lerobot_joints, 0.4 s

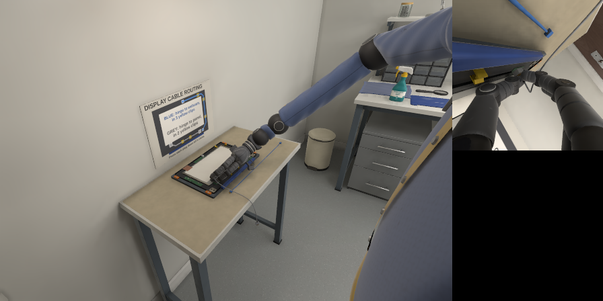R joints 69 54 -113 92 1 30 7, 755 -173 864, 20 89 -41, -68 42 59, 12, tips 0 -16 179, 15 -3 169, -15 40 178. Torso joints 846. Base. Camera 164 330 1468, 61 -59 -52, -72 -70 -5
{"j1.pos": 68.9, "j2.pos": 53.9, "j3.pos": -112.9, "j4.pos": 91.7, "j5.pos": 1.1, "j6.pos": 29.7, "j7.pos": 6.7, "grip.pos": 8, "thumb_x.pos": 0.0, "thumb_y.pos": -16.1, "thumb_z.pos": 179.4, "index_x.pos": 15.2, "index_y.pos": -2.9, "index_z.pos": 168.5, "middle_x.pos": -15.2, "middle_y.pos": 40.1, "middle_z.pos": 178.0, "t1.pos": 845.7, "forward.pos": 0.0, "left.pos": 0.0, "turn_left.pos": 0.0}

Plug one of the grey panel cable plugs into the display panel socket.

{"j1.pos": 68.3, "j2.pos": 53.5, "j3.pos": -112.9, "j4.pos": 91.0, "j5.pos": 1.1, "j6.pos": 29.9, "j7.pos": 6.8, "grip.pos": 0, "thumb_x.pos": 0.0, "thumb_y.pos": -9.4, "thumb_z.pos": 177.0, "index_x.pos": 15.2, "index_y.pos": -15.3, "index_z.pos": 162.0, "middle_x.pos": -15.2, "middle_y.pos": 39.7, "middle_z.pos": 177.9, "t1.pos": 845.0, "forward.pos": 0.0, "left.pos": 0.0, "turn_left.pos": 0.0}
